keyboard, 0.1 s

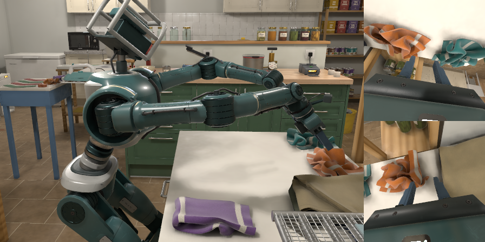R 471 375 1024, 61 79 -3, -4 -1 -100, 46. L 464 374 1246, 57 82 -3, 6 0 100, 46. Base. Camera 1312, 0 28 96, 100 0 0

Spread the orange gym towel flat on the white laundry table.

R> f1 s1 k2 q2 L> d1 f3 w1
